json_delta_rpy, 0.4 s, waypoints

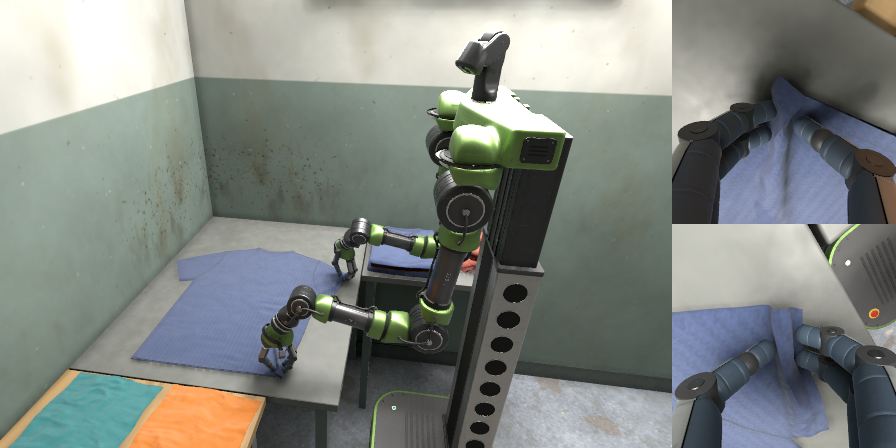R 398 -240 838, 0 0 -100, -85 53 0, 16, tips 0 -16 145, 12 18 146, -12 17 146. L 520 255 837, 1 0 -100, 94 35 1, 15, tips 0 17 145, 12 -14 146, -12 -17 146. Base. Camera 235 1102 1760, 13 -88 -46, -99 -15 2

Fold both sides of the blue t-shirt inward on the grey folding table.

{"right": {"position": {"x": 3.6, "y": -2.8, "z": -4.3}, "rotation": {"roll": 0.0, "pitch": 0.1, "yaw": 0.4}, "grip": 0.03, "thumb": {"thumb_x": 0.0, "thumb_y": 6.3, "thumb_z": 0.2}, "index": {"index_x": 0.0, "index_y": -6.4, "index_z": -0.2}, "middle": {"middle_x": 0.0, "middle_y": -6.3, "middle_z": 0.0}}, "left": {"position": {"x": 4.1, "y": 1.7, "z": -3.6}, "rotation": {"roll": 0.0, "pitch": 0.4, "yaw": 0.0}, "grip": 0.03, "thumb": {"thumb_x": 0.0, "thumb_y": -5.2, "thumb_z": 0.8}, "index": {"index_x": 0.0, "index_y": 7.7, "index_z": 0.0}, "middle": {"middle_x": 0.0, "middle_y": 6.1, "middle_z": 1.0}}, "base": {"forward": 0.3, "left": -0.1, "turn_left": 0.0}}
